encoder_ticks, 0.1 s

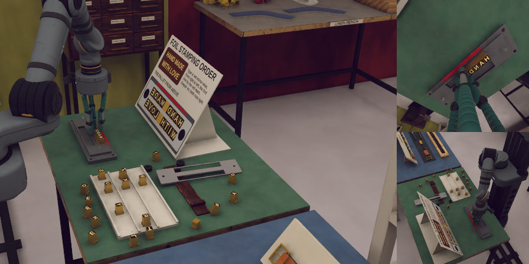R joints -14 -41 38 107 -11 41 45, 420 339 29, 0 -1 -100, 0 -100 1, 21. Torso joints 742. Base. Camera 80 -1230 853, 37 80 -47, 91 -40 2
1885,1581,2479,3264,1924,2520,2559,21,742,0,0,2048

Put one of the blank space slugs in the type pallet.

1887,1580,2478,3268,1925,2516,2559,35,742,0,0,2048
